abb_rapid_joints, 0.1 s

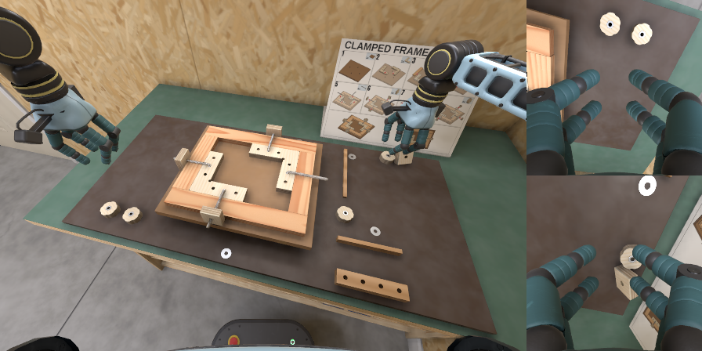R joints 101 50 -107 69 101 -85 14, 564 -365 111, -1 2 -100, 100 4 -1, 34, tips 19 -25 131, 19 25 131, -19 25 131, -19 -25 131. L joints 121 70 -110 104 102 -97 -57, 448 345 199, 0 0 -100, 0 100 0, 27, tips 19 21 131, 19 -21 131, -19 -21 131, -19 21 131. Torso joints 686. Base. Head 0 52. Camera 129 0 529, 61 0 -79, 0 -100 0
T_ROB_R: MoveAbsJ [101.2,50.3,-106.7,68.5,100.6,-85.1,14.3], vmax, fine, tool0;
T_ROB_R: g_MoveTo 33.8;
T_ROB_R: Set_thumb [18.6,-24.8,131.3];
T_ROB_R: Set_index [18.6,25.1,130.8];
T_ROB_R: Set_middle [-18.6,24.7,130.7];
T_ROB_R: Set_ring [-18.6,-24.9,130.8];
T_ROB_L: MoveAbsJ [121.3,70.0,-110.0,103.8,102.3,-97.0,-57.2], vmax, fine, tool0;
T_ROB_L: g_MoveTo 26.7;
T_ROB_L: Set_thumb [18.6,21.4,131.4];
T_ROB_L: Set_index [18.6,-21.5,130.6];
T_ROB_L: Set_middle [-18.6,-21.4,131.1];
T_ROB_L: Set_ring [-18.6,21.2,130.8];
Set_torso [685.8];
Set_base [0.0,0.0,0.0];
Set_head [0.0,52.0];

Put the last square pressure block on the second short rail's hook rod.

T_ROB_R: MoveAbsJ [97.7,45.9,-105.3,50.8,100.7,-85.6,-0.7], vmax, fine, tool0;
T_ROB_R: g_MoveTo 34.0;
T_ROB_R: Set_index [18.6,25.2,130.7];
T_ROB_R: Set_middle [-18.6,24.8,130.6];
T_ROB_R: Set_ring [-18.6,-25.0,130.7];
T_ROB_L: Set_thumb [18.6,21.3,131.4];
T_ROB_L: Set_index [18.6,-21.6,130.5];
T_ROB_L: Set_middle [-18.6,-21.0,131.0];
